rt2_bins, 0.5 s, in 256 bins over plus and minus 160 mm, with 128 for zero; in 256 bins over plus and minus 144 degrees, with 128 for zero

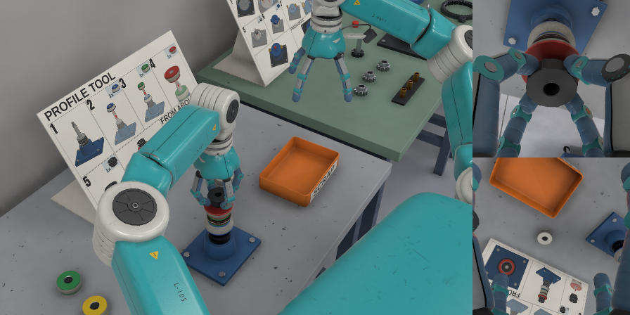R 456 -357 296, 0 0 -100, 0 100 0, 126, tips 0 -73 123, 72 0 123, 0 72 123, -72 0 123. L 459 -69 167, -1 0 -100, 97 -25 -1, 32, tips 0 23 123, 23 0 122, 0 -23 123, -23 0 123. Base. Camera -130 463 950, 54 -53 -65, -70 -71 0

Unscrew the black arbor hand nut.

0 128 128 128 128 128 128 0 128 128 128 128 128 128 128 128 128 128 128 128 128 127 128 129 128 185 220 128 128 128 128 128 128 128 128 128 128 128 128 128 128 128
